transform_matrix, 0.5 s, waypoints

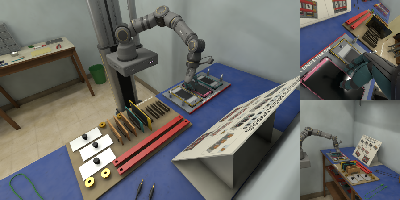R 553 117 817, 14 33 -93, 0 -94 -34, 23, tips 10 9 104, 20 44 106, 5 45 105. Base. Camera 945 -419 1288, -64 41 -64, 60 80 -9
matrix: 0.990 0.001 0.142 0.553 -0.047 -0.941 0.334 0.117 0.134 -0.337 -0.932 0.817; gripper: 0.023; thumb: 0.010 0.009 0.104; index: 0.020 0.044 0.106; middle: 0.005 0.045 0.105
base: 0.000 0.000 0.000

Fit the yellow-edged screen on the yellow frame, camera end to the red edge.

matrix: 0.990 0.001 0.141 0.552 -0.047 -0.941 0.335 0.107 0.133 -0.338 -0.932 0.853; gripper: 0.013; thumb: 0.013 0.024 0.104; index: 0.020 0.051 0.106; middle: 0.005 0.051 0.106
